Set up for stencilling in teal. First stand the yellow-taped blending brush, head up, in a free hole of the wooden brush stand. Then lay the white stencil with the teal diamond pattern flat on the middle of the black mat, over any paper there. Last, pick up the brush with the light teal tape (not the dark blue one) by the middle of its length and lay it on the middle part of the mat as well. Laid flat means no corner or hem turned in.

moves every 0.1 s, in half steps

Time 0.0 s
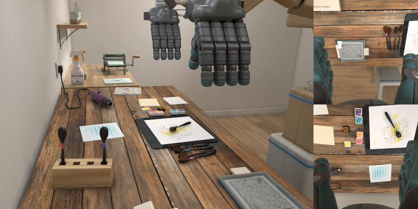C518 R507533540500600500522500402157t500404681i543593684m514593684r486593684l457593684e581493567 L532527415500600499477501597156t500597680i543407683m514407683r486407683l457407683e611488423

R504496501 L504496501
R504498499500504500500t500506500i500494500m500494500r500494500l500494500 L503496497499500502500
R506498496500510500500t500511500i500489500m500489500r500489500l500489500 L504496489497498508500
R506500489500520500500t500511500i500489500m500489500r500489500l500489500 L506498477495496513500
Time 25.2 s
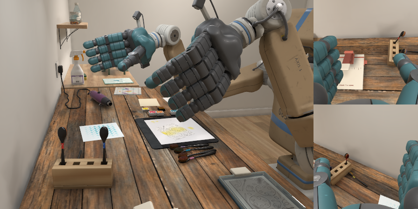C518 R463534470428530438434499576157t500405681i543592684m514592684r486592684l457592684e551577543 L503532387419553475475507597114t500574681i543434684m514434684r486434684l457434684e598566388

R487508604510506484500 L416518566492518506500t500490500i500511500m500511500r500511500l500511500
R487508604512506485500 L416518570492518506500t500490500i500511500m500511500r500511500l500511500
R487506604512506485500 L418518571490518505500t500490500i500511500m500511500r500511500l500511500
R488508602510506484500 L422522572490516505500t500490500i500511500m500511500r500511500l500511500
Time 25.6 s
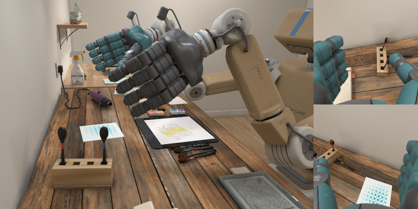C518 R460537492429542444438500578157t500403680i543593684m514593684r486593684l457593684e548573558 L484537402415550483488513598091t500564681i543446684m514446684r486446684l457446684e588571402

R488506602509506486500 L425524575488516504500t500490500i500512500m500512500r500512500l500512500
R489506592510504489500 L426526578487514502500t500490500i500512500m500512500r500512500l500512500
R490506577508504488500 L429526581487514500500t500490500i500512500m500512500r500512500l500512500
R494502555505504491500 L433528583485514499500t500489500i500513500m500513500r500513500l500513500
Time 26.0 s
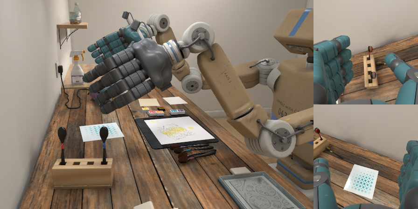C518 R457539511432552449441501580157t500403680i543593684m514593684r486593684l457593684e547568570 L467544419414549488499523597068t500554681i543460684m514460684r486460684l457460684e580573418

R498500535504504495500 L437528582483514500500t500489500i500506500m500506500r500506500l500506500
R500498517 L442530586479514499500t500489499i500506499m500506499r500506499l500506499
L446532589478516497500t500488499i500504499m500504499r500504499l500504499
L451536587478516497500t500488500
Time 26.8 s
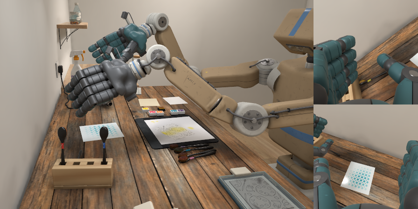C518 R456540514432554451442500581157t500403680i543593684m514593684r486593684l457593684e547567573 L445563450414550491519548585043t500538680i543469683m514469683r486469683l457469683e574570445

L474564491497502501500t500498500i500500501m500500501r500500501l500500501
L479570480t500497500i500501500m500501500r500501500l500501500
L484570480t500501501i500498500m500498500r500498500l500498500
L488564479i500499500m500499500r500499500l500499500
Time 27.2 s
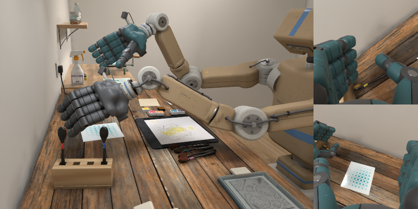C518 R456540514432554451442500581157t500403680i543593684m514593684r486593684l457593684e547567572 L439578447414550491520549585039t500535680i543469683m514469683r486469683l457469683e574573445

L493552483
L500536487
R504496499 L503522491
L506510496
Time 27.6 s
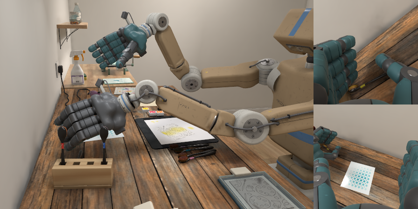C518 R456540514432554451442500581157t500403680i543593684m514593684r486593684l457593684e547567573 L437586445414550491519549585040t500535680i543469684m514469684r486469684l457469684e575576445

hold
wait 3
Lt500499500
R503496497
R502498494
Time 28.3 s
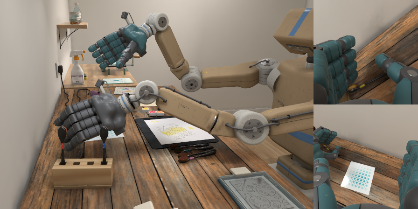C518 R456540514432554451442500581157t500403680i543593684m514593684r486593684l457593684e547567573 L437586445414550491519549585040t500535680i543469684m514469684r486469684l457469684e575576445

L507496498
hold
hold
L504498495t500499500i500501500m500501500r500501500l500501500
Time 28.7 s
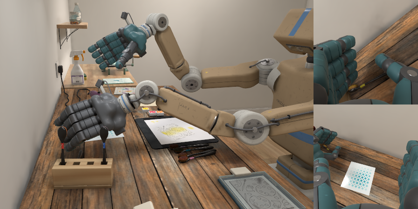C518 R456540514432554451442500581157t500403680i543593684m514593684r486593684l457593684e547567572 L437586445414550491519549585040t500534680i543469684m514469684r486469684l457469684e575576445

L503500492499500502500t500495500i500505500m500505500r500505500l500505500
R503496499 L501502490
L500506487499500502500t500495500i500505500m500505500r500505500l500505500
L497506484501500504500t500495500i500505500m500505500r500505500l500505500
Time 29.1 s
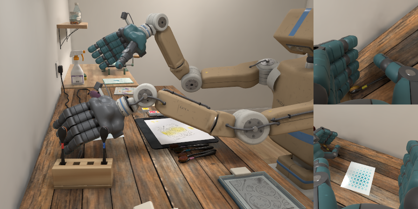C518 R456540514432554451442500581157t500403680i543593684m514593684r486593684l457593684e547567572 L436588442413549491519549585030t500530680i543474684m514474684r486474684l457474684e575575444

L497508484t500495500i500505500m500505500r500505500l500505500
L499510485499500502500t500495500i500505500m500505500r500505500l500505500
L502508488t500495500i500505500m500505500r500505500l500505500
L506514494499500502500t500495500i500505500m500505500r500505500l500505500
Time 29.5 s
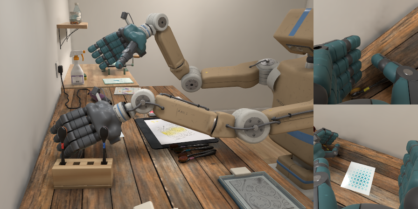C518 R456540514432554451442500581157t500403680i543593684m514593684r486593684l457593684e547567572 L434591440413548491518550585019t500525680i543480684m514480684r486480684l457480684e575574443

L508514496t500495500i500505500m500505500r500505500l500505500
L509514499t500495500i500505500m500505500r500505500l500505500
L509504499t500495500i500505500m500505500r500505500l500505500
Lt500495500i500505500m500505500r500505500l500505500
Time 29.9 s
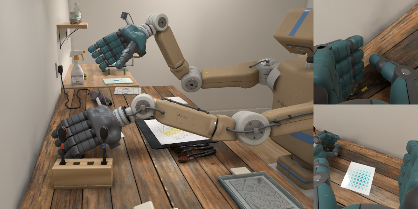C518 R456540514432554451442500581157t500403680i543593684m514593684r486593684l457593684e547567572 L434594439412547490518550585009t500520680i543486684m514486684r486486684l457486684e575576443

Lt500495500i500505500m500505500r500505500l500505500
L508498501t500495500i500505500m500505500r500505500l500505500
Lt500495500i500505500m500505500r500505500l500505500
Lt500495500
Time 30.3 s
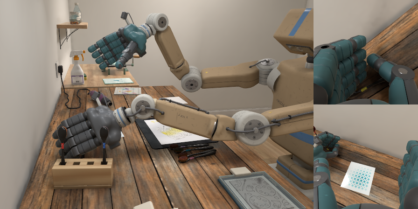C518 R456540514432554451442500581157t500403680i543593684m514593684r486593684l457593684e547567572 L434594440412547490518550585000t500515680i543491684m514491684r486491684l457491684e575576443

Lt500495500
L509498499t500499500
L509502499t500497499i500502500m500502500r500502500l500502500
L509506499t500495498i500503499m500503499r500503499l500503499
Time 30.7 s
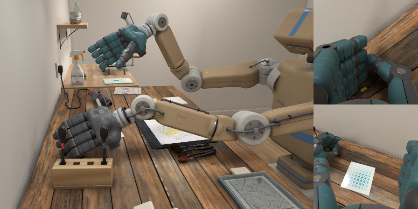C518 R456540514432554451442500581157t500403680i543593684m514593684r486593684l457593684e547567572 L434595439412547490518550585000t500513680i543493684m514493684r486493684l457493684e575576443

L511506500t500494497
L511506500502498501500
L509504499t500499500i500500499m500500499r500500499l500500499
L508508501i500500499m500500499r500500499l500500499
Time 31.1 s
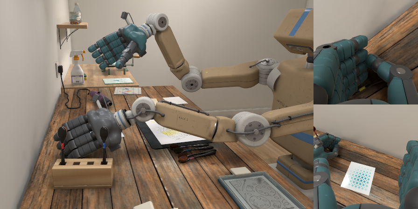C518 R456540514432554451442500581157t500403680i543593684m514593684r486593684l457593684e547567572 L434596439412547490517550585000t500512680i543493683m514493683r486493683l457493683e575577443

R503498499 L509494499i500501500m500501500r500501500l500501500
Li500501500m500501500r500501500l500501500
hold
hold
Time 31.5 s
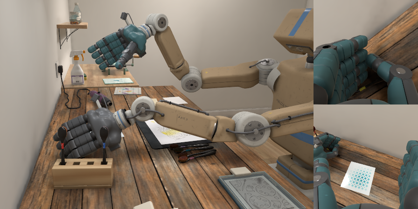C518 R456540514432554451442500581157t500403680i543593684m514593684r486593684l457593684e547567572 L434596439412547490517550585000t500512680i543493683m514493683r486493683l457493683e575577443

hold
hold
L510496501
L512498502499500497500
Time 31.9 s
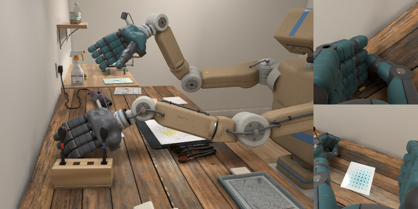C518 R456540514432554451442500581157t500403680i543593684m514593684r486593684l457593684e547567572 L434596439412547490517550585000t500512680i543493683m514493683r486493683l457493683e575577443

L516498501503500492500
L521496501507500487500
L525496500508498484500
L530498500508494482500
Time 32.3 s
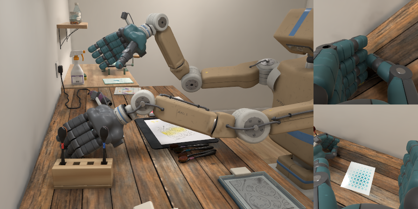C518 R456540514432554451442500581157t500403680i543593684m514593684r486593684l457593684e547567572 L437596440418556491521544587000t500512680i543493683m514493683r486493683l457493683e575574443

L535498502509494480500
L540498501512494479500
L542498502512492479500
L542498502512492479500
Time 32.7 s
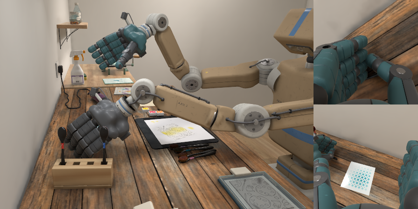C518 R456540514432554451442500581157t500403680i543593684m514593684r486593684l457593684e547567572 L444595440428568491521534591000t500512680i543493683m514493683r486493683l457493683e574570443

L543498504514490479500
L542498502515488482500
L540498499512488483500
L537500498512488483500
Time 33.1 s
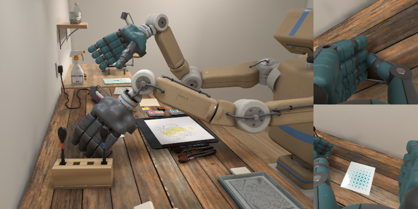C518 R456540514432554451442500581157t500403680i543593684m514593684r486593684l457593684e547567572 L451595441438578493517523596000t500512680i543493683m514493683r486493683l457493683e573566443

L534498499511490487500
L530498500508492490500
L523498500505494493500
L519498500504496495500
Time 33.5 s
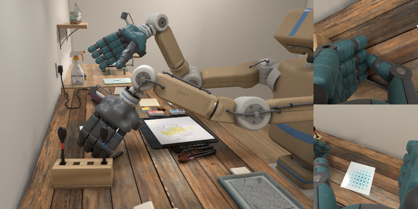C518 R456540514432554451442500581157t500403680i543593684m514593684r486593684l457593684e547567572 L455595441444583493513517598000t500512680i543493683m514493683r486493683l457493683e573564442

L515498501
hold
hold
hold
L503498499499502502500
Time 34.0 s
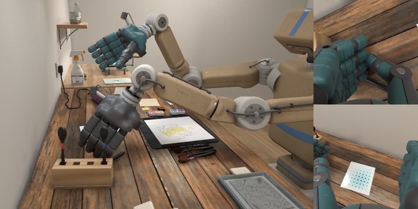C518 R456540514432554451442500581157t500403680i543593684m514593684r486593684l457593684e547567572 L456595441445583494513516598000t500512680i543493683m514493683r486493683l457493683e573564442

L497498497499504504500
L496498492498504506500
L498498487495504507500
L504498489499502504500
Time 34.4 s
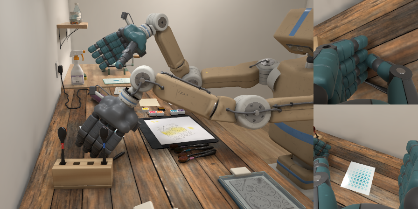C518 R456540514432554451442500581157t500403680i543593684m514593684r486593684l457593684e547567572 L454595440442581493515519597000t500512680i543493683m514493683r486493683l457493683e573563442

L513498494
L518498498503496497500
L523498500505494493500
L530498500507490492500
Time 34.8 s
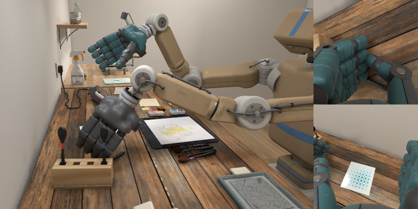C518 R456540514432554451442500581157t500403680i543593684m514593684r486593684l457593684e547567572 L456596439445583494513516598000t500512680i543493683m514493683r486493683l457493683e573563441

L533498497510488491500
L537498496511486487500
L541498497512484485500
L542498500510484484500
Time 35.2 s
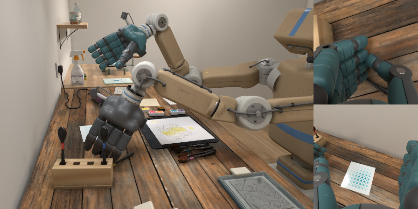C518 R456540514432554451442500581157t500403680i543593684m514593684r486593684l457593684e547567572 L461596439452588495505509599000t500512680i543493683m514493683r486493683l457493683e573563440

L542498500508484482500
L545500499508486482500
L547500499508486484500
L547504499506488483500
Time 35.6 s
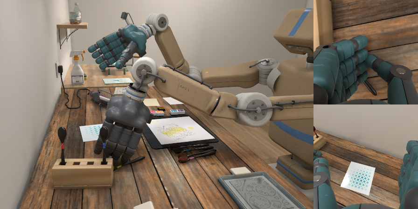C518 R456540514432554451442500581157t500403680i543593684m514593684r486593684l457593684e547567572 L470597439465594496492502600000t500512680i543493683m514493683r486493683l457493683e573561440

L544504503506492483500
L541504504503496484500
L537502504502500488500
L532502505501500490500
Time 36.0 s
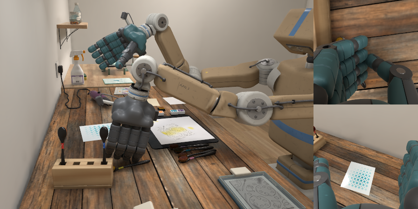C518 R456540514432554451442500581157t500403680i543593684m514593684r486593684l457593684e547567572 L477598439476597497489500599000t500512680i543493683m514493683r486493683l457493683e573560440

L529504502501500492500
L523502502
L516502501
L513502500501500498500
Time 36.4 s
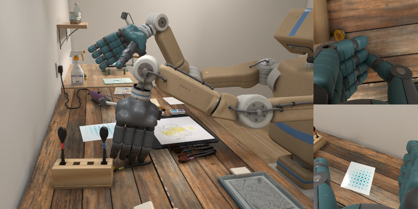C518 R456540514432554451442500581157t500403680i543593684m514593684r486593684l457593684e547567572 L481598440480598497489500599000t500512680i543493683m514493683r486493683l457493683e573562440

hold
hold
hold
L507494498
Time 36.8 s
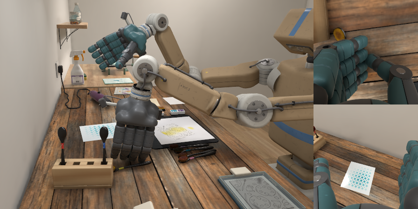C518 R456540514432554451442500581157t500403680i543593684m514593684r486593684l457593684e547567572 L481599440481598497489500599000t500512680i543493683m514493683r486493683l457493683e573561440

L507490498
L510484497500498500500t500503499i500496500m500496500r500496500l500496500
L517480495501496498500t500509500i500489500m500492500r500492500l500489500
L524482491502494494500t500514500i500485500m500485500r500485500l500485500
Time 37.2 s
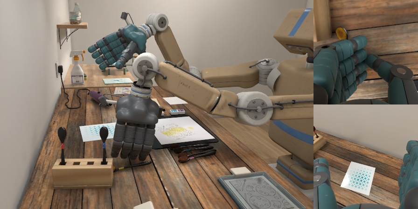C518 R456540514432554451442500581157t500403680i543593684m514593684r486593684l457593684e547567572 L482596439482598497487500599000t500514680i543490683m514490683r486490683l457490683e573559440

L527488488503492491500i500486500m500486500r500486500l500487500
L530496487504488489500
L532502486504488489500i500496500m500496500r500496500l500496500
L533506484502488488500
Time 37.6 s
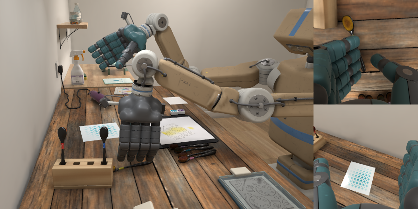C518 R456540514432554451442500581157t500403680i543593684m514593684r486593684l457593684e547567572 L487596437490599499479499598022t500525680i543477683m514477683r486477683l457477683e573557438

L531504485502490488500
L526500492503492492500
L523500495501494496500
hold
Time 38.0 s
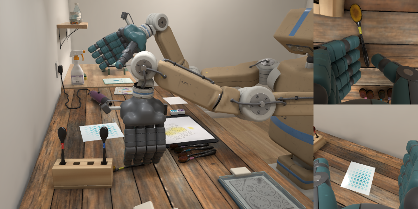C518 R456540514432554451442500581157t500403680i543593684m514593684r486593684l457593684e547567572 L490596435496600500473499596023t500526680i543477683m514477683r486477683l457477683e573556437

L511498498
hold
hold
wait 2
L509498499
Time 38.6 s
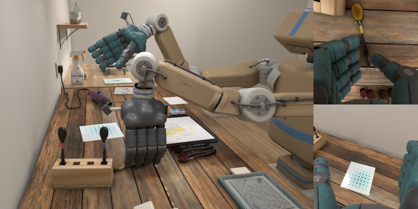C518 R456540514432554451442500581157t500403680i543593684m514593684r486593684l457593684e547567572 L491597434497600499473500596023t500526680i543477683m514477683r486477683l457477683e573556437

L510498497
hold
hold
hold
L510500501500498500500
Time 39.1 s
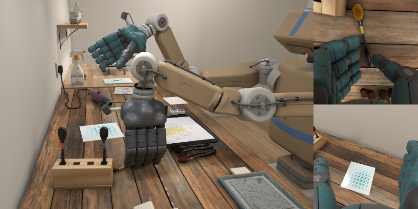C518 R456540514432554451442500581157t500403680i543593684m514593684r486593684l457593684e547567572 L491597434497600499473500596023t500526680i543477683m514477683r486477683l457477683e573556437

L510504501501496498500t500497499i500501500m500501500r500501500l500501500
L509506503503494499500t500500501i500499500m500499500r500499500l500499500
L509504503502494501500t500497499i500501500m500501500r500501500l500501500
L512506502500494500500
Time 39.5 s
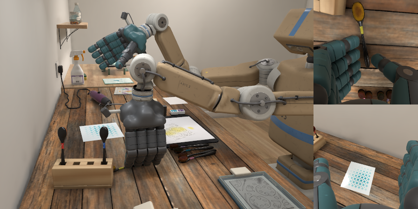C518 R456540514432554451442500581157t500403680i543593684m514593684r486593684l457593684e547567572 L491598435498600500469499595022t500525680i543477683m514477683r486477683l457477683e573555438

L510506501
L510506501t500500501i500501500m500501500r500501500l500501500
L512506502t500499500i500500501m500500501r500500501l500500501
L513506500t500498500i500501500m500501500r500501500l500501500
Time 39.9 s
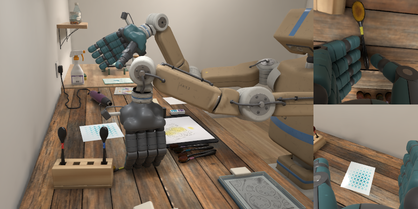C518 R456540514432554451442500581157t500403680i543593684m514593684r486593684l457593684e547567572 L491600435498600500467499595020t500524680i543478683m514478683r486478683l457478683e573556438

L511506500t500500501
L511498500
hold
R503498499 Lt500501500
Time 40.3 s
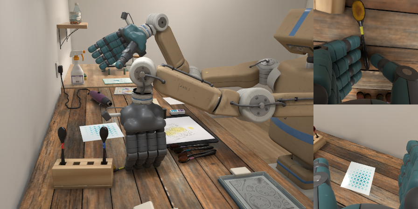C518 R456540514432554451442500581157t500403680i543593684m514593684r486593684l457593684e547567572 L491601435498600500467499595019t500524680i543479683m514479683r486479683l457479683e573556438

hold
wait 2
L511496500t500498500i500501500m500501500r500501500l500501500
Lt500495500i500504500m500504500r500504500l500504500
hold
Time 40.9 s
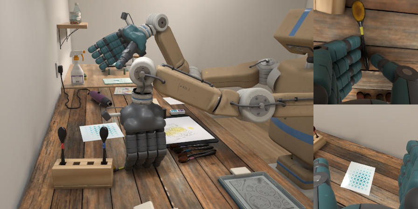C518 R456540514432554451442500581157t500403680i543593684m514593684r486593684l457593684e547567572 L491600435498600500467499595019t500524680i543479683m514479683r486479683l457479683e573556438

L510496501t500495500i500504500m500504500r500504500l500504500
Lt500495500i500504500m500504500r500504500l500504500
Lt500495500i500504500m500504500r500504500l500504500
Lt500495500i500504500m500504500r500504500l500504500
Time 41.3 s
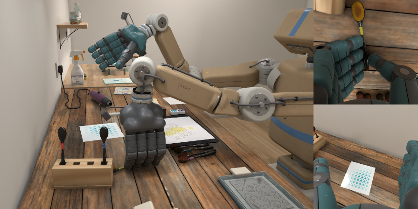C518 R456540514432554451442500581157t500403680i543593684m514593684r486593684l457593684e547567572 L490600435498600500467499595008t500518680i543485683m514485683r486485683l457485683e573556438

Lt500495500i500504500m500504500r500504500l500504500
Lt500495500i500504500m500504500r500504500l500504500
Lt500495500i500504500m500504500r500504500l500504500
Li500504500m500504500r500504500l500504500
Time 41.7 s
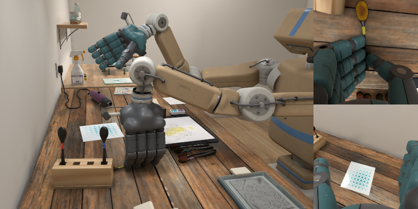C518 R456540514432554451442500581157t500403680i543593684m514593684r486593684l457593684e547567572 L490600435498600500467499595000t500514680i543489683m514489683r486489683l457489683e573556438

Lt500499499i500499500m500499500r500499500l500499500
L513500500t500497498i500500499m500500499r500500499l500500499
L513500500499508502500
L515500499499518502500t500496499i500502500m500502500r500502500l500502500
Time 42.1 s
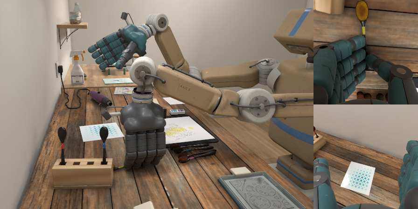C518 R456540514432554451442500581157t500403680i543593684m514593684r486593684l457593684e547567572 L491600435497600500470499595000t500513680i543489683m514489683r486489683l457489683e573558438

L515500499500524500500i500502500m500502500r500502500l500502500
L515500499501526498500
L515500499501526498500
L516500497501528498500
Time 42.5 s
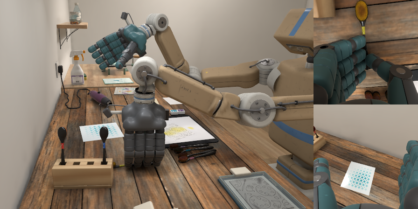C518 R456540514432554451442500581157t500403680i543593684m514593684r486593684l457593684e547567572 L492600435498600500488500599000t500512680i543489683m514489683r486489683l457489683e573560437

L516500497501530498500
L514500496501530498500
L515500495501532498500
L515500493501532498500
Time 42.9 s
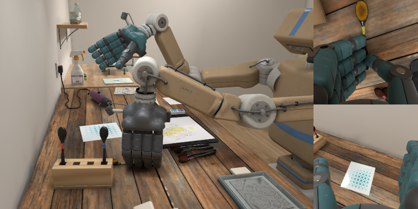C518 R456540514432554451442500581157t500403680i543593684m514593684r486593684l457593684e547567572 L493600435499600501508500600000t500512680i543489683m514489683r486489683l457489683e573561436

L514500490500532500500
L510500489500534500500
L508500488500536500500
L509500486500536500500
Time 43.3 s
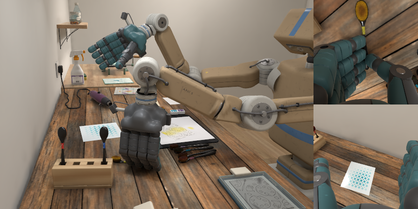C518 R456540514432554451442500581157t500403680i543593684m514593684r486593684l457593684e547567572 L494600432499600501537500593000t500512680i543490683m514490683r486490683l457490683e574561435

L510500484500534500500
L510498484500536500500
L510498484500536500500
L510500482500536500500
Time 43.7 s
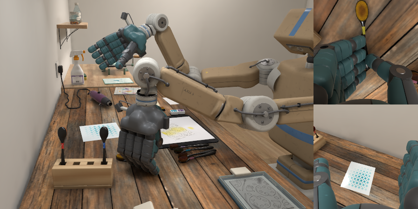C518 R456540514432554451442500581157t500403680i543593684m514593684r486593684l457593684e547567572 L495600429500600501561499580000t500512680i543490683m514490683r486490683l457490683e574561433

L511498481500536500500
L511498481500536500500
L510498478502536501500
L510500478502534501500
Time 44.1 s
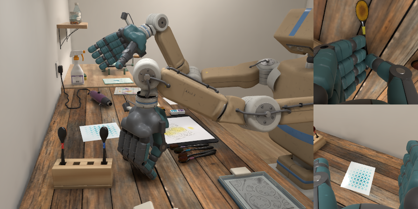C518 R456540514432554451442500581157t500403680i543593684m514593684r486593684l457593684e547567572 L495600425500600501580499560000t500512680i543490683m514490683r486490683l457490683e574560431

L512498479500534500500
L512498479500534500500
L512498479499532502500
L514498479499532502500
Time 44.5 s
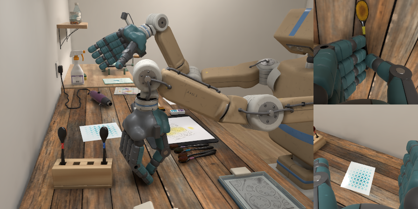C518 R456540514432554451442500581157t500403680i543593684m514593684r486593684l457593684e547567572 L496600420500600501593499537000t500511680i543490683m514490683r486490683l457490683e575559428

L514500477500532500500
L512500477500530500500m500502499r500502499
L514498477500528500500
L514498477500528500500
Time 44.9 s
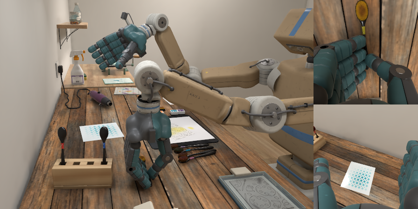C518 R456540514432554451442500581157t500403680i543593684m514593684r486593684l457593684e547567572 L497600415501600501599499514000t500511680i543490683m514490683r486490683l457490683e576559426

L514500479500526500500
L514498479500526500500
L514498479499524502500
L513498481499520502500
